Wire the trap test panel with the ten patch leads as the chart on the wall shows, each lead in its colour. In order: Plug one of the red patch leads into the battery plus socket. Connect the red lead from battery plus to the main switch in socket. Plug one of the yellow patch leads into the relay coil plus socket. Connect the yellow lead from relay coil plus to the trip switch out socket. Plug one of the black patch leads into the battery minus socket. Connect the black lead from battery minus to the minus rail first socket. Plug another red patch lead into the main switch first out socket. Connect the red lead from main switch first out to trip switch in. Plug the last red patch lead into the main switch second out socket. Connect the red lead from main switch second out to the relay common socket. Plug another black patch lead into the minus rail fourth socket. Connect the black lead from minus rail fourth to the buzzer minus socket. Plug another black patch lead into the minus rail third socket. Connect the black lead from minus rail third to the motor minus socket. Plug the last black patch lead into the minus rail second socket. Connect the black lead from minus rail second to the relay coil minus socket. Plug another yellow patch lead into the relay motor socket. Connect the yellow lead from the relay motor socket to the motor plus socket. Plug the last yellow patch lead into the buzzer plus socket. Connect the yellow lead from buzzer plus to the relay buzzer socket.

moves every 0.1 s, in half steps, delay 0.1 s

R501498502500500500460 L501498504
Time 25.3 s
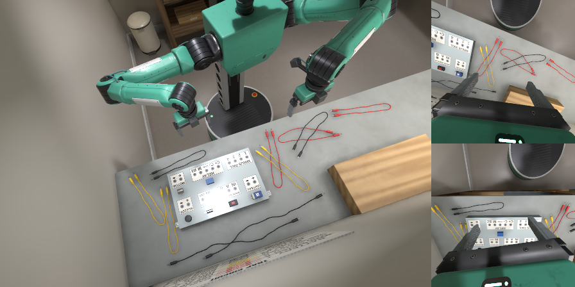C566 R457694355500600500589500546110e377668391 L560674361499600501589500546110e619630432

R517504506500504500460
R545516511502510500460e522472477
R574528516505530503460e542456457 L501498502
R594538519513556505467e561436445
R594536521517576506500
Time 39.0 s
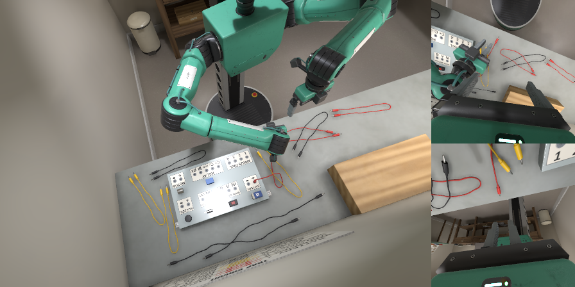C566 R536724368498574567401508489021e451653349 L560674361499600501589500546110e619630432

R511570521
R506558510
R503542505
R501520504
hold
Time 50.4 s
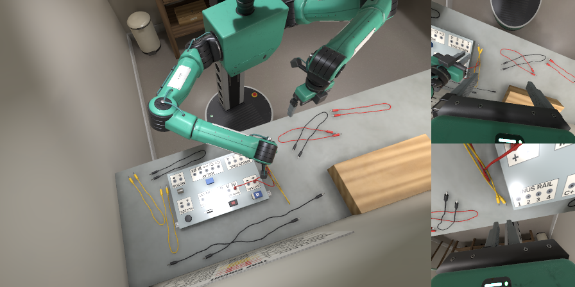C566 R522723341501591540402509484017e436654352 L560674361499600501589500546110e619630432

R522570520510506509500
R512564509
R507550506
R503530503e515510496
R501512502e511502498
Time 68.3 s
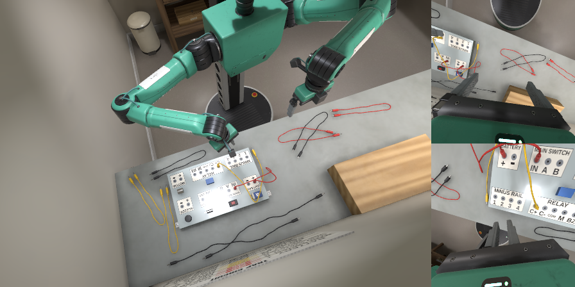C566 R495719344518598512422521442017e393672371 L560674361500600501589500546110e619630432

R580506519534524556500e663460416
R576514519531522557500e667474432
R570530517525520551500
R561550513517514539500
R545564509510508525500
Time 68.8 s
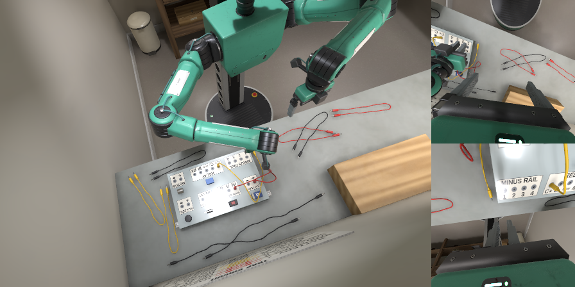C566 R515724348476589539408492462017e435663350 L560674361499600501589500546110e619630432

R528570505
R514564503500502502500
R507548504
R503530503
R501512502
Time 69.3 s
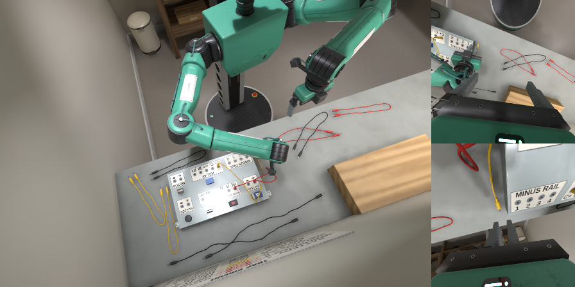C566 R520740349470585543408486464017e448671346 L560673361500600501589500546110e619630432

R501502502
hold
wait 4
R500504502
R500512502498498500500
R498522501
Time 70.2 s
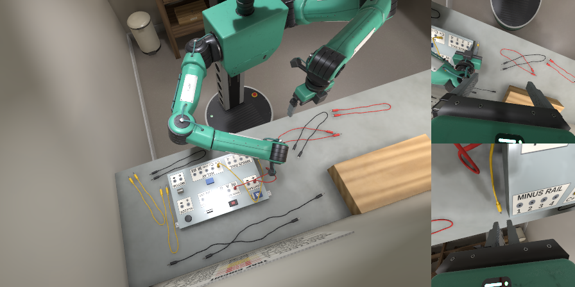C566 R520742349470585543408486464017e449672346 L560673361499600501589500546110e619630432

R500526502
R500520502
R500512502498498500500
R500504502
hold
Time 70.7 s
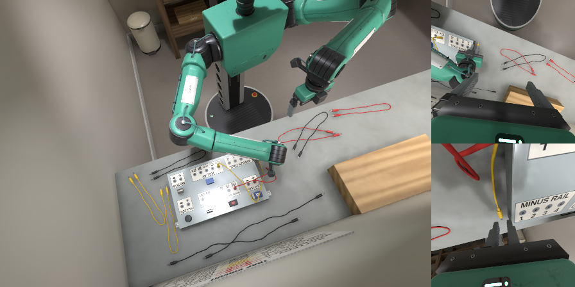C566 R520748349470586541408486463017e449675346 L560674361499600501589500546110e619630432

hold
R501502502
R501506502
R501508502e511502498
R500508502502502500500e511502498
R500508502
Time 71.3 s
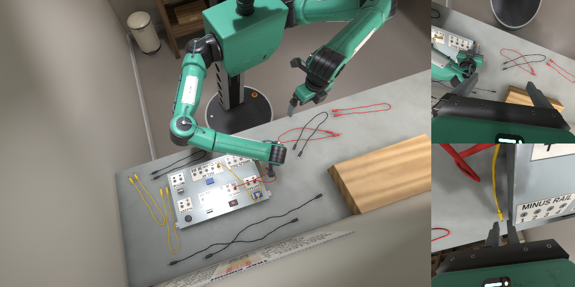C566 R520749349470586541408486462017e449675345 L560673361499600501589500546110e619630432

R500510502
R501510502
R501510504
R501510504
R500510502
